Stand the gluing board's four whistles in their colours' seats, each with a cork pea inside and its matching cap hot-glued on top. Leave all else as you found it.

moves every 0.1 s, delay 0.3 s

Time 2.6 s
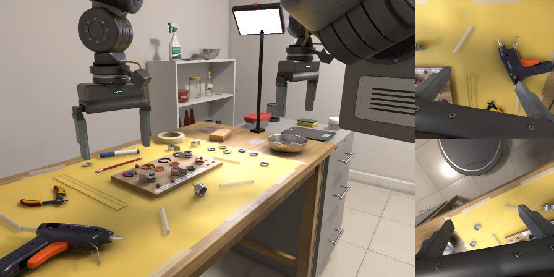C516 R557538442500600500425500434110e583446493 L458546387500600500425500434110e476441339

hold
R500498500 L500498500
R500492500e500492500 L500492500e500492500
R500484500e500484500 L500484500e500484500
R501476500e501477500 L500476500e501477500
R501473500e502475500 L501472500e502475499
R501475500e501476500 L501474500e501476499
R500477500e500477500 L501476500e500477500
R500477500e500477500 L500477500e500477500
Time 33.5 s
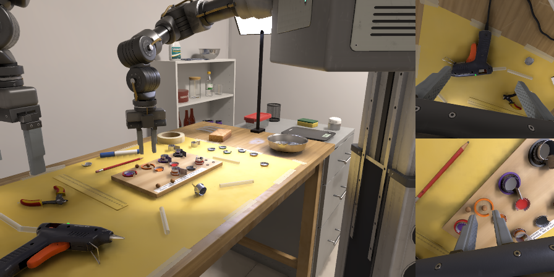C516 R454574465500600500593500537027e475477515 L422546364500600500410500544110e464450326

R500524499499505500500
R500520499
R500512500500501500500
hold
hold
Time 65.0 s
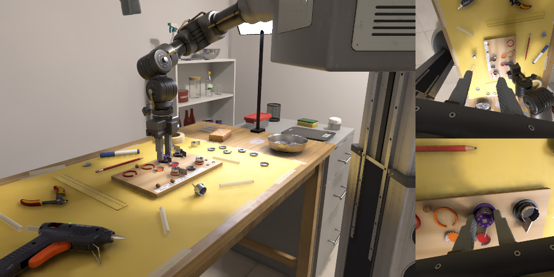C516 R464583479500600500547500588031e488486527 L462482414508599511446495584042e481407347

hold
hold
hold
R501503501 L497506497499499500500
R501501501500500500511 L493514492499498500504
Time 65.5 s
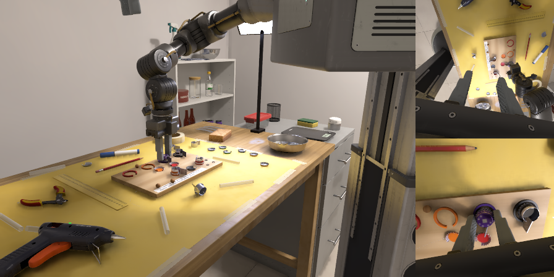C516 R464583479500600500547500588031e488486527 L462482414508599511446495584042e481407347

L489525485499496500500
R500500500 L486533480498494500507
R500495500 L483543474498492501500
R501488499500501500500 L480548471498491501504
R506481498500505500500 L479551469498491501500e483529481
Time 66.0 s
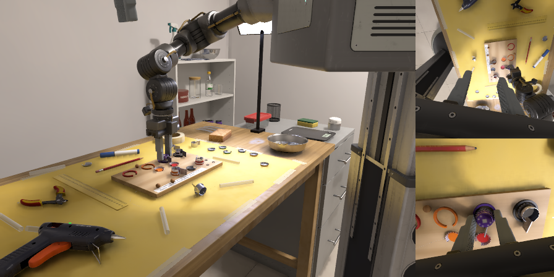C516 R464583479500600500547500588039e488486527 L460487411508599511444496583046e479410345

R513477496500511500500 L479551469498491501504e485530483
R527482494500521500500 L479551469497491501500e486532484
R538491492500530500500e506496507 L480552469497491501504e488532485
R544497490499535500500e504498503 L479552469498491501500
R543499490499536499500e500496501 L479551469498491501503
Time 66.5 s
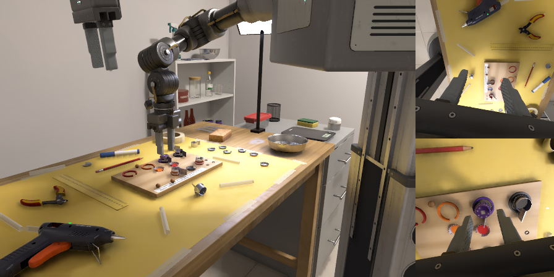C516 R466576478500600500553500585042e489483529 L451510396506600508432498574057e471424336

R539499491500532499500e498499499 L479552469498490501500
R532499493500526499500e498502497 L479551469498491502504
R523500495500519500500 L479551469498491502500
R514501497500512500500 L479552469498491502504
R506500498 L479551470498490502500
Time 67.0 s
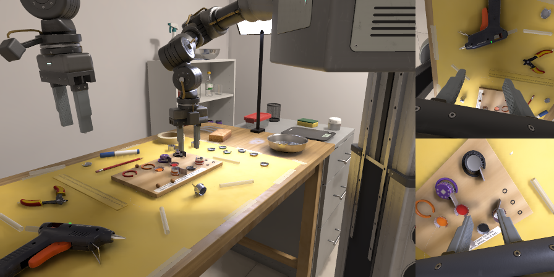C516 R486574475500600500590500545042e490481531 L441536381504600505422500562064e465441329

R502500499500502499500 L479550470498491502503
L481546472498492502500
L484540476499493501500
L488529482499494501500
L492519488499496501500
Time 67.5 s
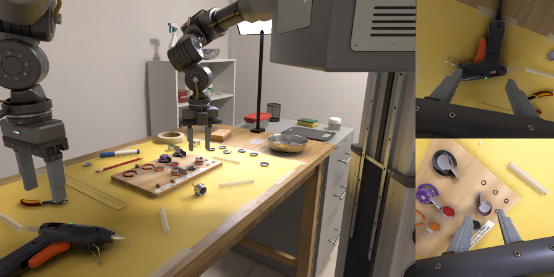C516 R493574473500600500596500527042e490483530 L430562365501600501413500549075e463459324

L496510494
hold
hold
hold
R500504500500501500500
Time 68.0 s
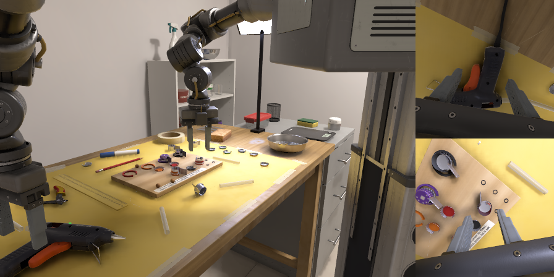C516 R492574473500600500596500526042e490483530 L425576357500600500409500541075e464470324

R500509500500503500500
R501516500500504500500
R500521501500503500500
R500520501500502500500
R500514500
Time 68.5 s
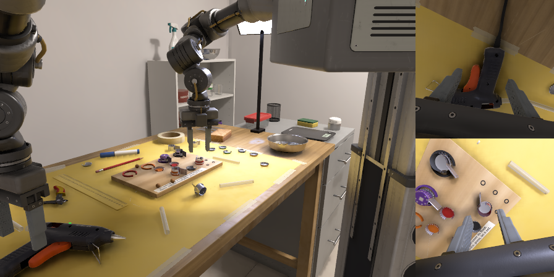C516 R493575473500600500597500525042e490484530 L425576357500600500409500541075e464470324

L500500500
R500502500
R500500500
R500500500500500501480
hold
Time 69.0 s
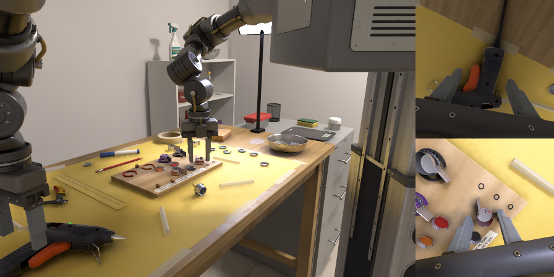C516 R493583473500600500598500522042e492489530 L425576357500600500409500541075e464470324

R500500500500500500500
hold
hold
hold
R500500500500500500496
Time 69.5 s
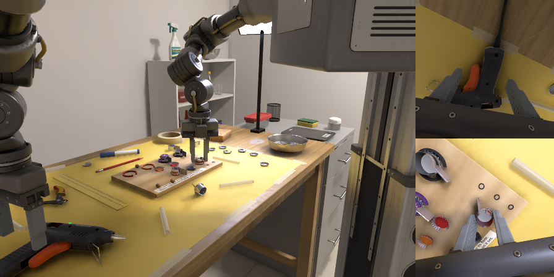C516 R493583473500600500598500522025e492489530 L425576357500600500409500541075e464470324

hold
hold
R500493500
R500486500500498500500
R496480498500491500500
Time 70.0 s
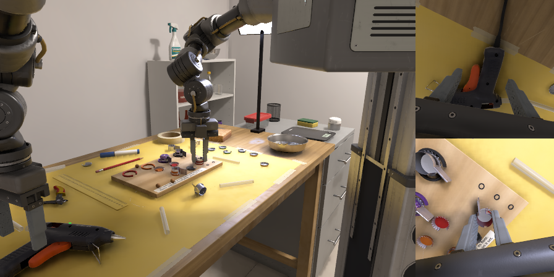C516 R492583473500600500598500522025e492489530 L425576357500600500409500541075e464470324

R492479495500481500500
R487484493500471500500
R483491493500465500500e488490492
R481497493500462500500
R481499492500459500500
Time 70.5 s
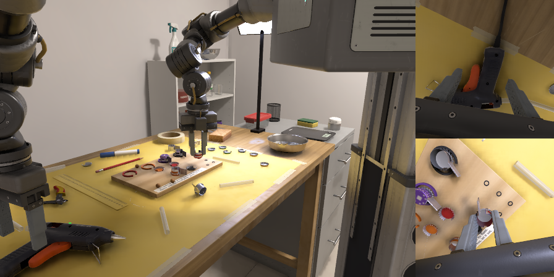C516 R491576473500600500594500533025e490485529 L425576357500600500409500541075e464470324

R481500491500459500500
R480499491500458500500
R480499491500458500500
R481500492500458501500e489495489
R481500492500458501500
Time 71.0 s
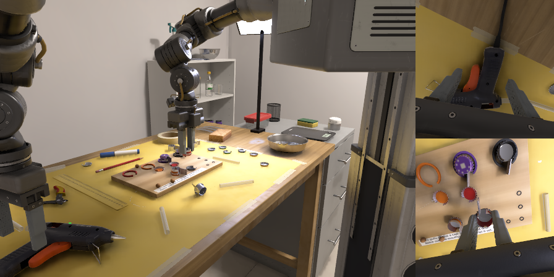C516 R482574469500600500554500584025e484482525 L425576357500600500409500541075e464470324

R481499492500458500500
R481499491500458500500
R480500491500458500500
R480500491500458500500
R481500492500458500500
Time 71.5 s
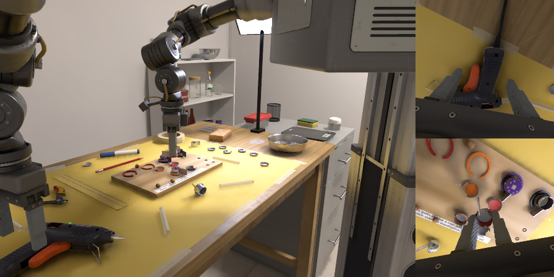C516 R472574464500600500484500599025e479480519 L425576357500600500409500541075e464470324

R481499492500458500500e489491487
R481499492500458500500
R480499492500458501500
R481500491500458500500
R480500492500458500500
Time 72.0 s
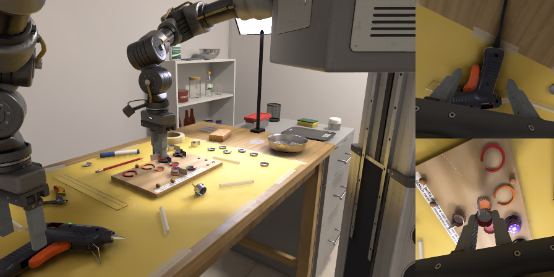C516 R463574460501600500423500564025e474478513 L425576357500600500409500541075e464470324

R480500492500458500500
R481500492500458500500
R481499491500458500500
R482499492500461500500
R483499492500464500500
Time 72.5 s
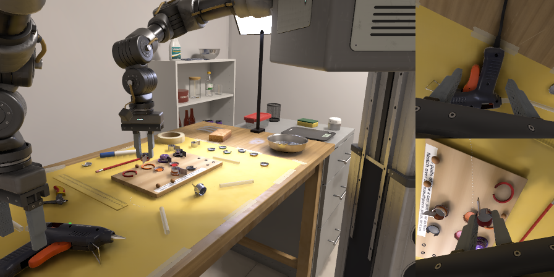C516 R453574455500600500400500497025e469475506 L425576357500600500409500541075e464470324

R487500495500471500500
R490500496500479501500
R496500498500489501500
R499500499500496500500
hold
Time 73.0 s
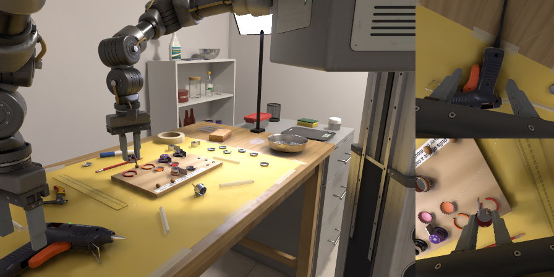C516 R444574451500600501422501438025e465472498 L425576357500600500409500541075e464470324

hold
hold
R500504500
R500510500
R501518500e499508495
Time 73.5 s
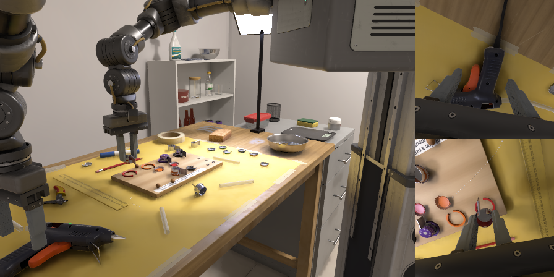C516 R443574451500600500428500430025e465472497 L425576357500600500409500541075e464470324

R500522501e500510496
R500518500e500510496
R500512500e501509498
R500505499
R500502500500500500510
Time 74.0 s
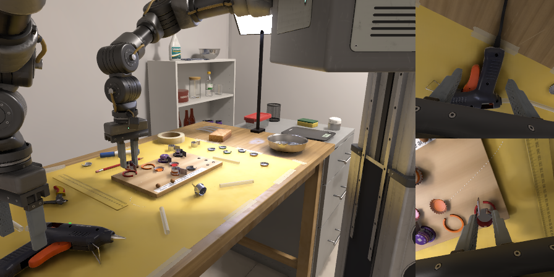C516 R443580451500600500428500430025e465475496 L425576357500600500409500541075e464470324

hold
R500500500
hold
hold
hold
